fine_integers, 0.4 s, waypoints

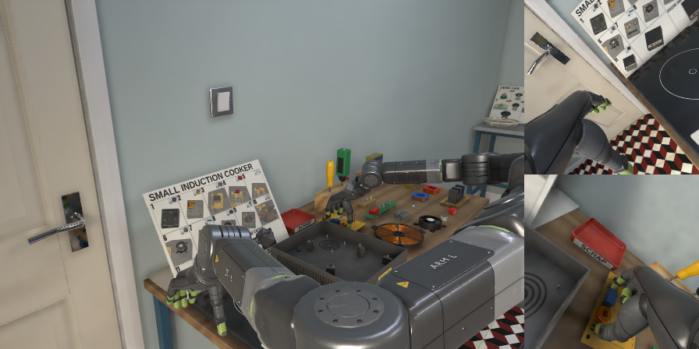R 674 -211 32, 0 1 -100, 100 9 0, 43, tips 15 7 124, 15 87 125, 6 44 74, -10 40 66, -22 39 59. L 454 470 133, 0 0 -100, -100 -1 0, 96, tips 15 12 123, 21 -106 124, 4 -106 125, -13 -107 122, -28 -104 102. Base. Camera -103 781 627, 73 -61 -32, -64 -76 -2
67439,-21070,3195,-21145,-23153,-65,4332,1511,681,12437,1509,8659,12548,617,4368,7443,-980,4011,6577,-2160,3939,5930,45359,47028,13320,-22279,22113,-52,9600,1505,1199,12308,2111,-10566,12423,397,-10620,12530,-1254,-10690,12154,-2814,-10437,10222,0,0,0

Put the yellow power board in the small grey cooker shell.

67439,-21070,2795,-21195,-23209,-35,3596,1511,1181,12437,1510,8149,12545,619,4369,7454,-982,4013,6587,-2118,3939,5921,45328,47105,13297,-22218,22217,15,9600,1503,1198,12309,2111,-10566,12424,395,-10619,12530,-1256,-10691,12154,-2815,-10437,10222,-27,-18,-3
